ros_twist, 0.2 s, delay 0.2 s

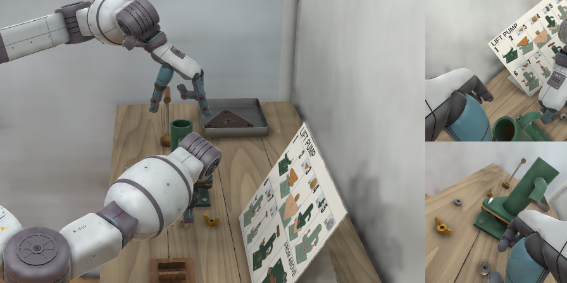R 752 -59 37, 1 4 -100, 4 100 4, 24, tips 24 27 133, 25 89 135, 9 54 93. L 746 95 251, -1 -2 -100, -97 24 0, 83, tips 22 14 152, 22 -125 154, 8 -55 94. Base. Camera 671 -1567 944, 8 90 -43, 100 -9 1

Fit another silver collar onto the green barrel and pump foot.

right_twist: {linear: {x: 0.000, y: 0.000, z: 0.000}, angular: {x: 0.00, y: 0.00, z: 0.00}}
right_gripper: {position: 0.016}
right_thumb: {thumb_x: 0.000, thumb_y: 0.006, thumb_z: 0.000}
right_index: {index_x: 0.002, index_y: -0.006, index_z: 0.000}
right_middle: {middle_x: 0.000, middle_y: 0.000, middle_z: 0.000}
left_twist: {linear: {x: -0.082, y: -0.020, z: 0.004}, angular: {x: 0.02, y: -0.03, z: -0.32}}
left_gripper: {position: 0.062}
left_thumb: {thumb_x: 0.001, thumb_y: -0.034, thumb_z: 0.000}
left_index: {index_x: 0.000, index_y: 0.034, index_z: -0.002}
left_middle: {middle_x: 0.000, middle_y: 0.000, middle_z: 0.000}
cmd_vel: {linear: {x: 0.000, y: 0.000}, angular: {z: 0.00}}
